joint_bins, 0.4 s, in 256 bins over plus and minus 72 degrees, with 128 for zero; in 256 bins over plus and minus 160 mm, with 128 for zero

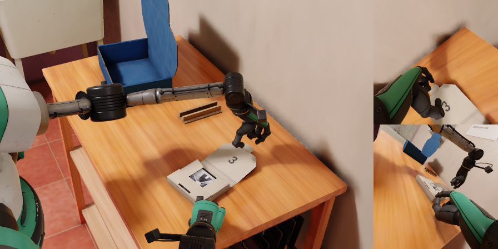R joints 72 44 -86 107 66 -21 2, 494 34 6, 19 36 -91, 42 81 41, 0, tips 32 78 95, 29 111 121, 5 40 64, -10 38 59, -22 37 54. L joints 80 23 -55 52 45 -81 35, 693 225 57, -21 -5 -98, -94 -25 22, 28, tips 16 -16 107, 16 -75 107, 6 -43 75, -10 -41 66, -21 -39 60. Torso joints 234. Camera 238 -678 924, 22 75 -62, 96 -28 0

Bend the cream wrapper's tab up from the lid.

128 128 128 128 129 128 128 0 128 128 128 128 128 128 128 128 128 128 128 128 128 128 128 122 129 128 124 126 138 125 76 128 128 128 128 128 128 128 128 128 128 128 128 128 128 128 128
